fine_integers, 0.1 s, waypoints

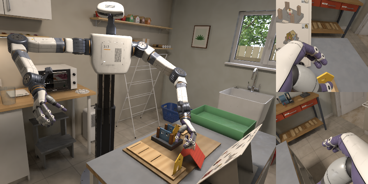R 599 -332 1170, 28 71 -64, 93 -37 0, 96, tips 15 -12 123, 21 106 124, 4 106 125, -13 107 122, -28 104 102. L 709 242 1014, 31 -70 -64, -90 -43 2, 36, tips 15 -21 125, 24 -72 126, 7 -73 126, -10 -40 66, -21 -39 59. Base. Camera 1392 -275 1515, -89 34 -29, 34 94 7
59925,-33169,116999,-20610,-13903,-9572,9600,1497,-1198,12308,2109,10567,12423,397,10621,12529,-1253,10671,12162,-2815,10438,10222,70914,24239,101443,21070,-13209,9629,3608,1528,-2114,12456,2355,-7179,12583,668,-7265,12586,-959,-4044,6621,-2122,-3858,5904,0,0,0

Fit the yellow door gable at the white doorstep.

59900,-33201,116985,-20621,-13787,-9614,9600,1493,-1193,12310,2112,10562,12425,394,10616,12531,-1256,10666,12164,-2816,10434,10224,73375,22950,99289,21116,-13049,9643,3589,1539,-2098,12458,2352,-7185,12581,664,-7271,12583,-962,-4044,6599,-2098,-3849,5880,-20,28,3
